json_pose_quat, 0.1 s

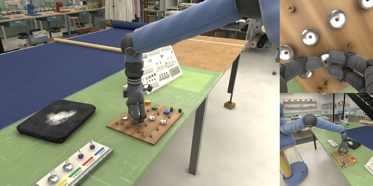R 684 -797 873, 0 0 -100, -67 74 1, 12, tips 0 -21 159, 15 14 161, -15 14 161. Base. Camera 358 16 1422, 31 -85 -43, -94 -35 0
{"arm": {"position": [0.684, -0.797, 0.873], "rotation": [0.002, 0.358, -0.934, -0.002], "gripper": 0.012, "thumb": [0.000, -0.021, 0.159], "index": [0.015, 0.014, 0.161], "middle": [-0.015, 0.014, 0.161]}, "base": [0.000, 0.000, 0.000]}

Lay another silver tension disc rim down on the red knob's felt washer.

{"arm": {"position": [0.686, -0.790, 0.903], "rotation": [0.002, 0.382, -0.924, -0.003], "gripper": 0.000, "thumb": [0.000, -0.017, 0.157], "index": [0.015, 0.009, 0.159], "middle": [-0.015, 0.009, 0.159]}}
